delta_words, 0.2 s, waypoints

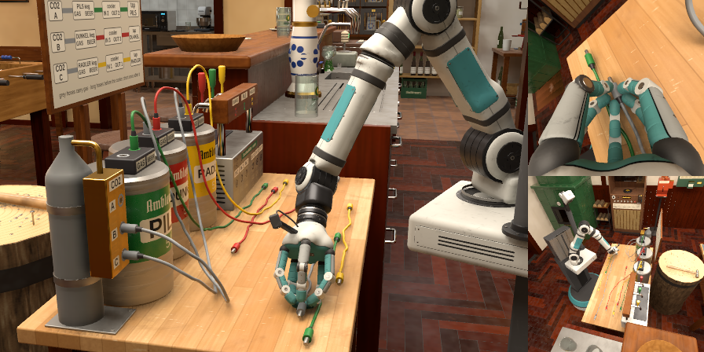R 71 525 1035, -14 69 -71, 14 73 67, 20, tips 0 -20 146, 16 -5 146, 11 13 146, -12 12 145, -16 -5 146. Base. Camera 547, 0 27 96, 100 0 0

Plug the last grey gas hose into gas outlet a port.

R down 2 near 2 tipaway 0 close 1t500500500i500500500m499501499r502501500l500500500 B500500500
